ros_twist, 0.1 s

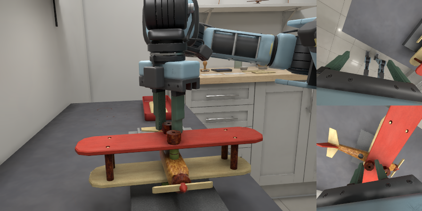R 532 -166 144, 0 0 -100, -37 93 0, 33. L 445 169 202, 0 0 -100, 0 -100 0, 110. Base. Camera 713 254 288, -35 -91 -22, -93 36 -3

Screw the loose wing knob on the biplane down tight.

right_twist: {linear: {x: -0.002, y: -0.005, z: 0.004}, angular: {x: 0.02, y: -0.03, z: 1.79}}
right_gripper: {position: 0.033}
left_twist: {linear: {x: 0.000, y: 0.000, z: 0.000}, angular: {x: 0.00, y: 0.00, z: 0.00}}
left_gripper: {position: 0.110}
cmd_vel: {linear: {x: 0.000, y: 0.000}, angular: {z: 0.00}}
